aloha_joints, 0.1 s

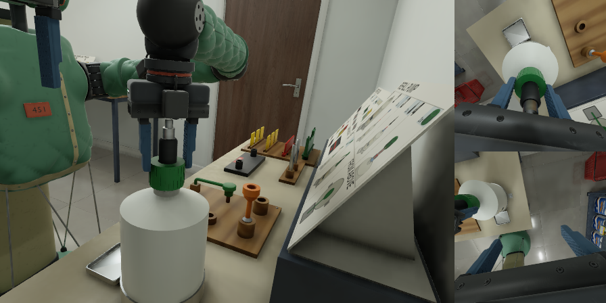R joints 136 67 -111 113 -66 103 -135, 622 -412 357, 0 0 -100, 0 -100 0, 110. L joints 103 6 -86 88 102 -95 -141, 707 -234 237, 1 0 -100, 69 72 0, 54. Torso joints 487. Camera 929 -582 394, -32 90 -31, 93 36 10
[1.791, 0.100, -1.503, 1.529, 1.772, -1.659, -2.456, 0.49, 2.378, 1.166, -1.940, 1.967, -1.149, 1.802, -2.350, 1.00, 0.487]

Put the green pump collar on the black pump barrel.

[1.792, 0.096, -1.506, 1.525, 1.772, -1.665, -2.456, 0.59, 2.378, 1.166, -1.940, 1.966, -1.149, 1.802, -2.350, 1.00, 0.487]
